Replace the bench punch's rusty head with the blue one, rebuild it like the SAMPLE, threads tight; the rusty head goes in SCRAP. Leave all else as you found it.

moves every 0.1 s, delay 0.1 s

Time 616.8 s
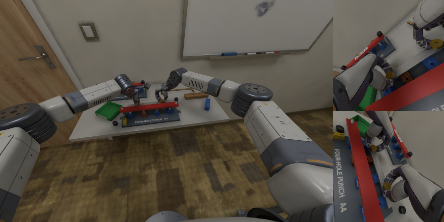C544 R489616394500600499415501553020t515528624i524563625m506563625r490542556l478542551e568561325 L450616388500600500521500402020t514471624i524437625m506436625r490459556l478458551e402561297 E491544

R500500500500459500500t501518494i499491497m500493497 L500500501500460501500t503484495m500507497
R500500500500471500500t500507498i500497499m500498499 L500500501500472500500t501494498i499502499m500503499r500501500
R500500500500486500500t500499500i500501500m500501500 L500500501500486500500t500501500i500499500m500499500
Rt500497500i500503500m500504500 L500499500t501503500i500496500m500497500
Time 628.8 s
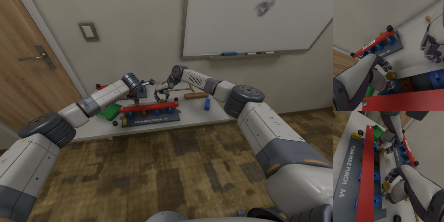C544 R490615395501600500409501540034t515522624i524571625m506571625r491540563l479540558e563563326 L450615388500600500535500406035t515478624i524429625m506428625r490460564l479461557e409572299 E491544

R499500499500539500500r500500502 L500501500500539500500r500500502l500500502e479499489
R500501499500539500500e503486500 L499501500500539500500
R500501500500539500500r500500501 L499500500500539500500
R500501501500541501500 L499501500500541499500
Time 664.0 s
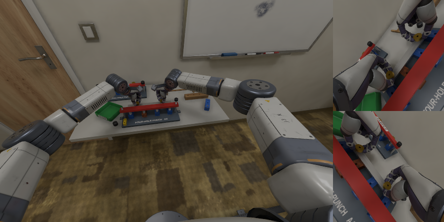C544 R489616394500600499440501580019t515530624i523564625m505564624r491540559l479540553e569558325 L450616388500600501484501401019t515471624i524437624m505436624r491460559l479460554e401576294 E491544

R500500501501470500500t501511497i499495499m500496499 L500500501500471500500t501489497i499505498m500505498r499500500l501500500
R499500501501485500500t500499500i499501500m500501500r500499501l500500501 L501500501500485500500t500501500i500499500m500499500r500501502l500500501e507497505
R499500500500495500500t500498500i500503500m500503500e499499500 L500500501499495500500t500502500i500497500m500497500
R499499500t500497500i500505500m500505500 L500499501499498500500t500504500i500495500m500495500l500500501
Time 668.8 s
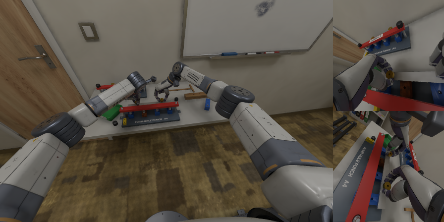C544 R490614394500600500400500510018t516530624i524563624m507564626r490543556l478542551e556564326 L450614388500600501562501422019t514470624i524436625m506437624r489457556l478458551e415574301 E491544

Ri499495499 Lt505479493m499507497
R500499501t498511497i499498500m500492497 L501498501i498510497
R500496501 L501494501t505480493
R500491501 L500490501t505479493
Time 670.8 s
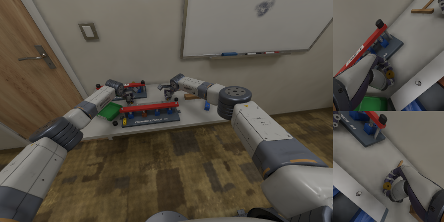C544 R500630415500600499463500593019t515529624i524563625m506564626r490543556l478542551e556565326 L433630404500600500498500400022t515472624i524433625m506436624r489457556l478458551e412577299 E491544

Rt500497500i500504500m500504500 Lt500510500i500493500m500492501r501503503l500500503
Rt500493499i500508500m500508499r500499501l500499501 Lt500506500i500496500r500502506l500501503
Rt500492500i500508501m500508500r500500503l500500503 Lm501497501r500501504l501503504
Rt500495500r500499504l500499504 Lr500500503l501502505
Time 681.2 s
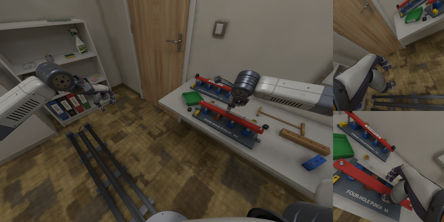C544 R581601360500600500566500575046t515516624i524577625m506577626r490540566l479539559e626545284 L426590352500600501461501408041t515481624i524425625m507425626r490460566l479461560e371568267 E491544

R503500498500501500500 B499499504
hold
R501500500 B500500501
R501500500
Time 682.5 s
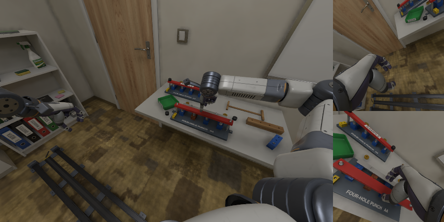C541 R540602377500600500542500591046t515516624i524577625m506577626r490540566l479539559e605547318 L392592325500600500490500401041t515481624i524425625m507425626r490460566l479461560e365570226 E474540

E443489
hold
hold
hold
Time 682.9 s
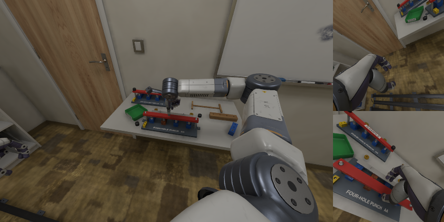C538 R502604383500600500519500598046t515516624i524577625m506577626r490540566l479539559e579548341 L371593295500600500515500401041t515481624i524425625m507425626r490460566l479461560e369571193 E459538

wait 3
R500502500
R501504500
R501506500
R501505500
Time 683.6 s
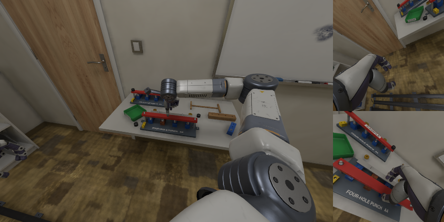C538 R501604383500600500518500598046t515516624i524577625m506577626r490540566l479539559e578548341 L371593294500600500515500401041t515481624i524425625m507425626r490460566l479461560e369571192 E459537

R500503500
hold
hold
hold
R500504499
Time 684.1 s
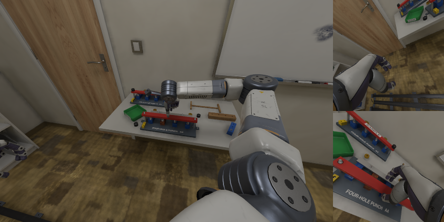C538 R501606383500600500518500598046t515516624i524577625m506577626r490540566l479539559e578549341 L371593294500600500515500401041t515481624i524425625m507425626r490460566l479461560e369571192 E459537

R500509499
R500515499
R500517500
R500515500
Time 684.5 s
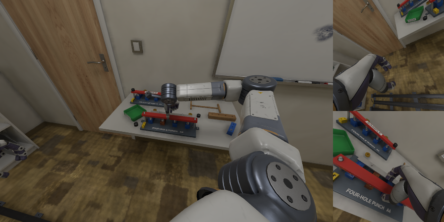C538 R501610382500600500518500598046t515516624i524577625m506577626r490540566l479539559e578550342 L371593294500600500515500401041t515481624i524425625m507425626r490460566l479461560e369571192 E459537

R500510500
R500505500
hold
hold
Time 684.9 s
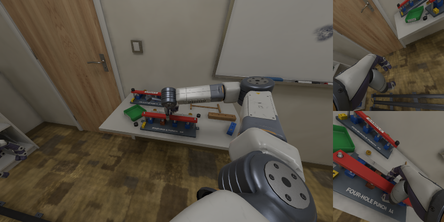C538 R501614382500600500518500598046t515516624i524577625m506577626r490540566l479539559e578551342 L371593294500600500515500401041t515481624i524425625m507425626r490460566l479461560e369571192 E459537

Rt500507500i500495500m500494500
Rt500513500i500489500m500488500
Rt500512500i500488500m500488500
Rt500511500i500488500m500488499
Rt501503499i499500500m500498499
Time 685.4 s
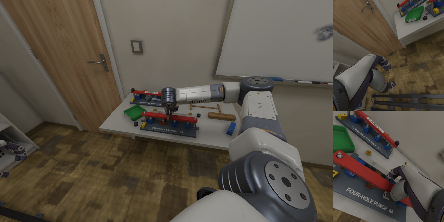C538 R501613382500600500518500598028t515525625i524568626m506568626r490540566l479539559e578551342 L371593294500600500515500401041t515481624i524425625m507425626r490460566l479461560e369571192 E459537

Rt501510497i499498498m500496497r500500498l500501498
R500501499t502517495i499495498m500493496r500500497l501500497
Ri499494498r500500497l501500497
R500499500t502517495i499492498m500490496r500500497l501500498
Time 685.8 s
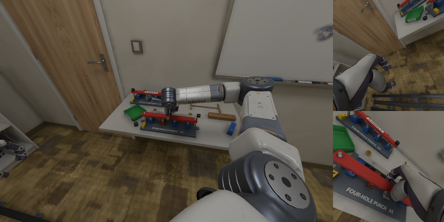C538 R501614382500600500518500598027t515526624i524569625m506568626r490540564l479539557e578551342 L371593294500600500515500401041t515481624i524425625m507425626r490460566l479461560e369571192 E459537

R500495500i499491498r500500497l500500498
R500490500r500500497l500500498
R500484500m499490497r500500497l500500498
R500482500
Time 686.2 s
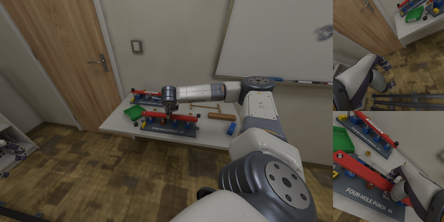C538 R501611382500600500518500598027t515526624i524568625m507568625r490540560l479539554e578551342 L371593294500600500515500401041t515481624i524425625m507425626r490460566l479461560e369571192 E459537

R500483500i499492498r500501497l500501498
R500487500
R500492500
Rt501517495r500501499l500501499
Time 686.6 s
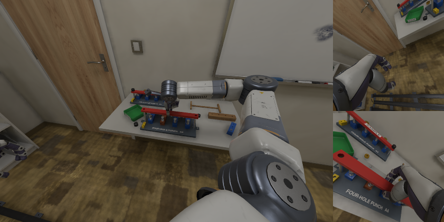C538 R501605382500600500518500598027t515526624i524568625m506568626r490541557l479540552e579549341 L371593294500600500515500401041t515481624i524425625m507425626r490460566l479461560e369571192 E459537

R500499500
hold
R501499501r499501499l500501499
R506496504
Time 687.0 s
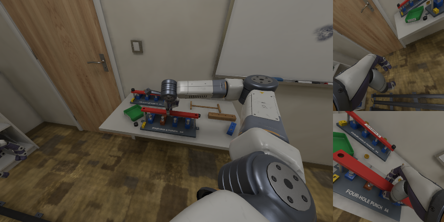C538 R501605382500600500518500598027t515526624i524568625m506568626r490541557l478541551e579549341 L371593294500600500515500401041t515481624i524425625m507425626r490460566l479461560e369571192 E459537

R513493510
R525492520
R537493530
R546496537
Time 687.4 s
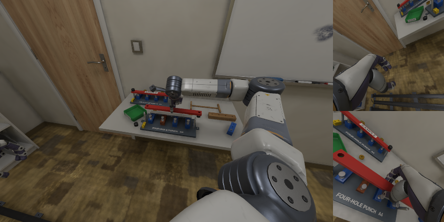C538 R508603388500600500518500598027t515526624i524568625m506568626r490542556l478542551e583550339 L371593294500600500515500401041t515481624i524425625m507425626r490460566l479461560e369571192 E459537

R550498540
R552500540
R552499541
R552499541501499499500t500517496r500501500
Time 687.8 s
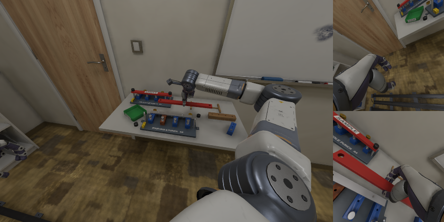C538 R528602405500600499518501598027t515526624i524568625m506568626r490542556l478542551e592554332 L371593294500600500515500401041t515481624i524425625m507425626r490460566l479461560e369571192 E459537

R552499541
R552500541
R551501541500500500500
R549503540
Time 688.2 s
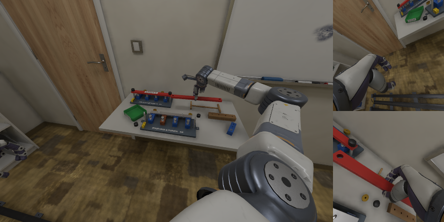C538 R550602422500600500517500599027t515526624i524568625m506568626r490543556l478542551e595556330 L371593294500600500515500401041t515481624i524425625m507425626r490460566l479461560e369571192 E459537

R546509538e490494509 Le499500500
R541522533
R534534528501499500500
R527544522
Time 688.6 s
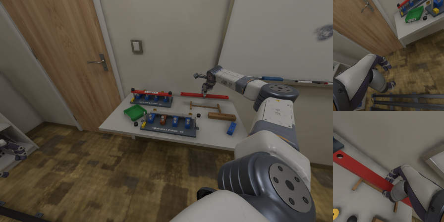C538 R568608437500600499517501599027t514526624i524568625m506568626r490543556l478542551e591554333 L371593294500600500515500401041t515481624i524425625m507425626r490460566l479461560e369571192 E459537

R520544518501500500500
R512533511
R505521505
R501508502
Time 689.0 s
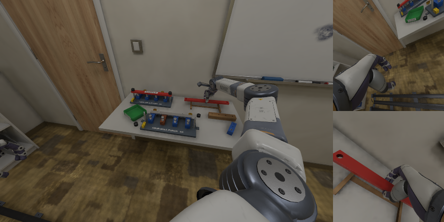C538 R576624443500600499516501599027t514526624i524568625m506568626r490543556l478542551e583556338 L371593294500600500515500401041t515481624i524425625m507425626r490460566l479461560e369571192 E459537

hold
hold
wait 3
R499500499
hold
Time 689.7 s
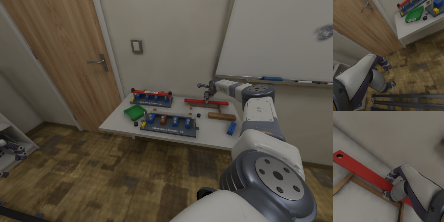C538 R576625443500600500516500599027t514526624i524568625m506568626r490543556l478542551e582557339 L371593294500600500515500401041t515481624i524425625m507425626r490460566l479461560e369571192 E459537

hold
hold
R500503500500501500500
R500507499500502500500
R499509499
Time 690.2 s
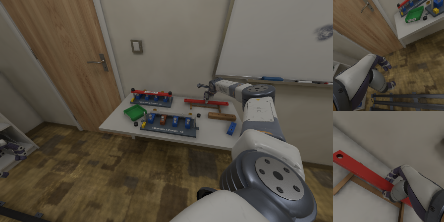C538 R576626443500600500517500599027t514526624i524568625m506568626r490543556l478542551e582557339 L371593294500600500515500401041t515481624i524425625m507425626r490460566l479461560e369571192 E459537

R499508500t501513497i499494499m500493498
Rt500504499i500498499m500498499
R500501500t500499500i500501500m500501500
Rt500497500i500503500m500503500
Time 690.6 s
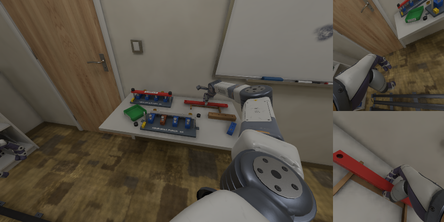C538 R576629443500600500518500598028t514525624i524568625m506568626r490543556l478542551e581558340 L371593294500600500515500401041t515481624i524425625m507425626r490460566l479461560e369571192 E459537

Rt500495500i500505500m500505500
Rt500491500i500509500m500509500r500498504l501498504
Rt501494500i500506500m500506499r500499504l500499503
Rr500498507l501498506
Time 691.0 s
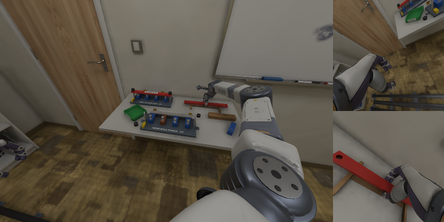C538 R576629443500600500518500598040t514519624i524574625m506574626r490542557l478541551e581558340 L371593294500600500515500401041t515481624i524425625m507425626r490460566l479461560e369571192 E459537

Rl500499503
Rr500499505l500500503
Rr500500502l500500502
Rr500500502
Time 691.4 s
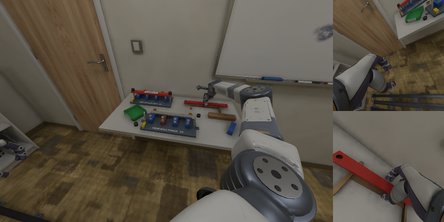C538 R576629443500600500518500598046t515516624i524577625m506577625r490540564l478540557e581558340 L371593294500600500515500401041t515481624i524425625m507425626r490460566l479461560e369571192 E459537

hold
Rl501500501
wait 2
R500496500
R500491500
R500484500
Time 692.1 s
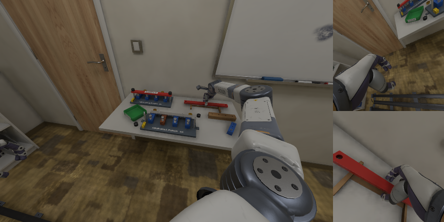C538 R576628443500600500518500598046t515516624i524577625m506577625r490540566l479539559e582558340 L371593294500600500515500401041t515481624i524425625m507425626r490460566l479461560e369571192 E459537

R498480499t500505500i500495500m500496500
R490481493
R476485486m500496500
R456490474t500505499
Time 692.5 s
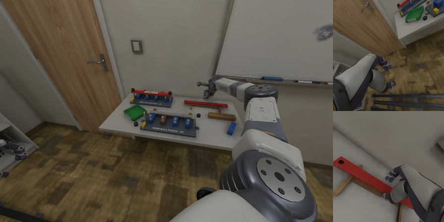C538 R574621442500600500518500598039t515520624i524573625m506574625r490540566l479539559e584556338 L371593294500600500515500401041t515481624i524425625m507425626r490460566l479461560e369571192 E459537

R440493464t500499500m500501500e514496489
R436495461t500506499i500497500m500498500r500500499
R437496462t500499500i500500501m500499500r501500500
R440497463i500501500r500500501
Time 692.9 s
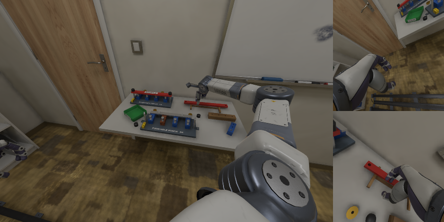C538 R553619429500600501518499598035t515522624i524571625m506573625r490540566l479540559e590555334 L371593294500600500515500401041t515481624i524425625m507425626r490460566l479461560e369571192 E459537

R440497464i500501500r500500501
R440496464e485493511 Le500501500
R441496465e481490513
R442495465
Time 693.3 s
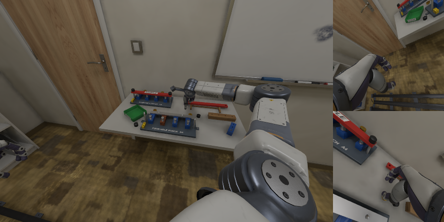C538 R528617414500600500518500598035t515522624i524572625m506572625r490540567l479540559e587554336 L371593294500600500515500401041t515481624i524425625m507425626r490460566l479461560e369571192 E459537

R446496467
R459497475
R473499484
R487500492
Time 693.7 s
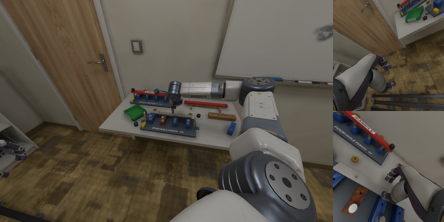C538 R507615401500600500518499598035t515522624i524572626m506572625r490540567l479540559e578551342 L371593294500600500515500401041t515481624i524425625m507425626r490460566l479461560e369571192 E459537

hold
hold
hold
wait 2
R500500501
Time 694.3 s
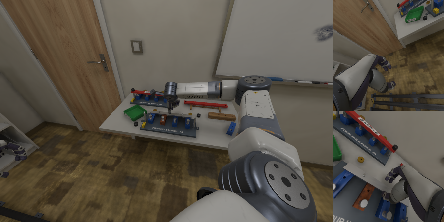C538 R504615399500600500518500598035t515522624i524572626m506572625r490540567l479540559e576550343 L371593294500600500515500401041t515481624i524425625m507425626r490460566l479461560e369571192 E459537

hold
hold
hold
R500503500
R501508500
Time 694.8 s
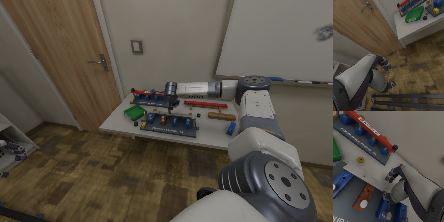C538 R504615399500600500518500598035t515522624i524572626m506572625r490540567l479540559e576550343 L371593294500600500515500401041t515481624i524425625m507425626r490460566l479461560e369571192 E459537

R501514500
R501517500500501500500
R500514500e496500502
R500509500
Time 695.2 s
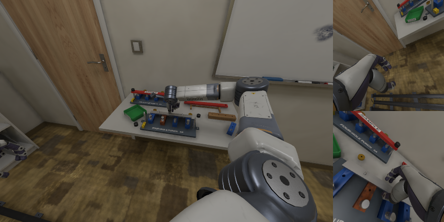C538 R504620399500600500519500598035t515522624i524572626m506572625r490540567l479540559e575552343 L371593294500600500515500401041t515481624i524425625m507425626r490460566l479461560e369571192 E459537

R500504500
hold
hold
Rt500505500i500494500m500495500
Rt500511500i500488500m500489500
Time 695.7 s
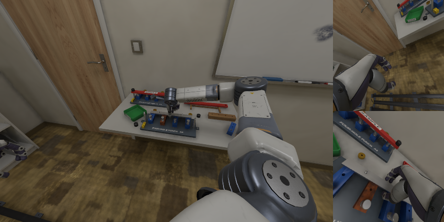C538 R504622399500600500519500598035t515522624i524572626m506572625r490540567l479540559e575552344 L371593294500600500515500401041t515481624i524425625m507425626r490460566l479461560e369571192 E459537

Rm500489501
Rt500505500i500499499m500495500
Rt500505498i499497498m500499498r500500499
Rt501512497i499493498m500496497r500500497l500500498
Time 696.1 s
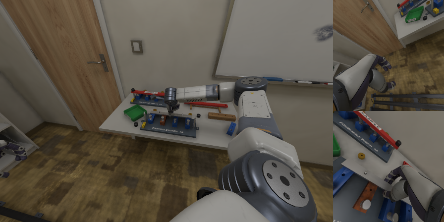C538 R504622399500600500519500598023t515527625i524565626m506564627r490540567l479540559e575552344 L371593294500600500515500401041t515481624i524425625m507425626r490460566l479461560e369571192 E459537

R500500500t502517495i499490498m500493497
R500496500m500493497r500500497l501500497
R500491500t501517495i498489497m500491497r500500497
R499486500r500500497l501500498
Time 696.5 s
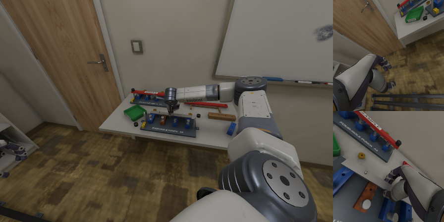C538 R504622399500600500519500598021t515528624i524564626m506565625r490540563l479540557e575552343 L371593294500600500515500401041t515481624i524425625m507425626r490460566l479461560e369571192 E459537

R499483500m499492497r500500497l500500498
R500483500
R500486499i499490497r500500497l500500498
R500493500
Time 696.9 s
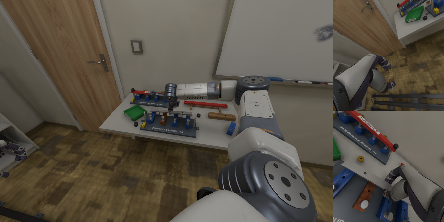C538 R504616399500600500519500598021t515528624i524564626m506564625r490540560l479540554e576550343 L371593294500600500515500401041t515481624i524425625m507425626r490460566l479461560e369571192 E459537

Rt502518495r500501498l500501498
hold
hold
R507496502r499501499l500501499
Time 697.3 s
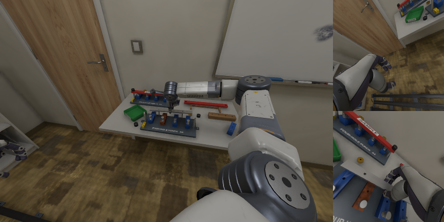C538 R504614399500600500519500598021t515528624i524563626m506564625r491540558l479541552e576550343 L371593294500600500515500401041t515481624i524425625m507425626r490460566l479461560e369571192 E459537

R516493506
R532491513
R544493518r500501499
R555496522
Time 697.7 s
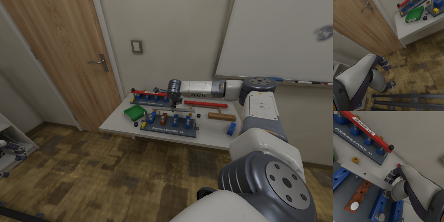C538 R510612402500600500519500598021t515528624i524563626m506564625r490541557l478541551e581551340 L371593294500600500515500401041t515481624i524425625m507425626r490460566l479461560e369571192 E459537

R560498524
R562499525501501500500
R561500525
R561500525
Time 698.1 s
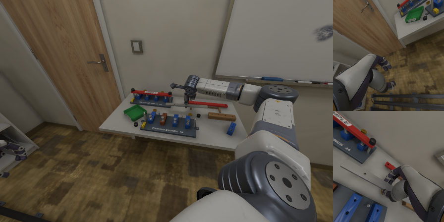C538 R534611411500600500519500598021t515528624i524563626m506564625r490542556l478542551e592555332 L371593294500600500515500401041t515481624i524425625m507425626r490460566l479461560e369571192 E459537

R561501525500501500500
R557507523
R552516521
R541527517
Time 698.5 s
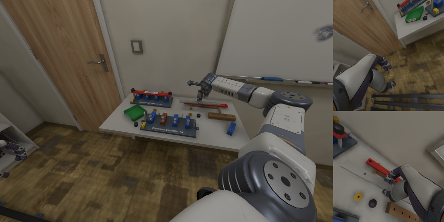C538 R559612422499600500520500598021t515528624i524563626m506564625r490542556l478542551e598557327 L371593294500600500515500401041t515481624i524425625m507425626r490460566l479461560e369571192 E459537

R531534513
R517529508t503518495i498490497r500501499
R508519504
R502508501
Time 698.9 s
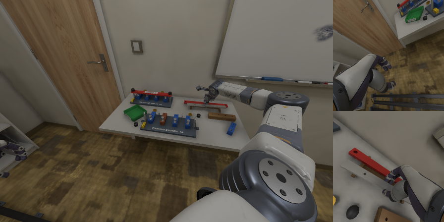C538 R572624428500600500520501598021t515528624i524563626m506564625r490542556l478542551e597558328 L371593294500600500515500401041t515481624i524425625m507425626r490460566l479461560e369571192 E459537

hold
hold
hold
R500504500500500501500
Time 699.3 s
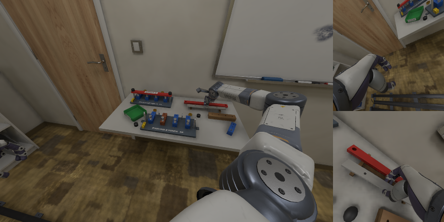C538 R573627428500600500520500598021t515528624i524564626m506564625r490543556l478542551e597558328 L371593294500600500515500401041t515481624i524425625m507425626r490460566l479461560e369571192 E459537

R501508500500499502500
R501510500
R500508500500499501500t502514496i499493498m500494498
R499504500t501505499i500497499m500498499
